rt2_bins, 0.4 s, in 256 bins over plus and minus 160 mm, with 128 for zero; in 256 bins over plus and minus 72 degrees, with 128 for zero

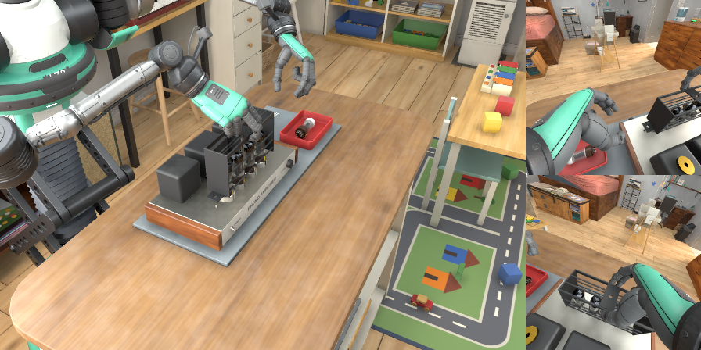R 514 158 202, -4 37 -93, 99 13 1, 50, tips 14 14 124, 24 79 125, 6 79 125, -10 43 56, -22 42 51. L 488 379 197, 7 -57 -82, -99 -12 0, 40, tips 15 -19 124, 24 -74 125, 6 -74 125, -10 -40 66, -22 -39 60. Base. Camera 1071 -517 738, -47 64 -60, 81 59 0

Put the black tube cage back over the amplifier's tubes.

0 128 128 121 128 128 128 161 128 128 128 128 128 128 128 128 128 128 128 128 128 128 128 128 128 128 128 128 128 149 128 128 128 128 128 128 128 128 128 128 128 128 128 128 128 128 128 128
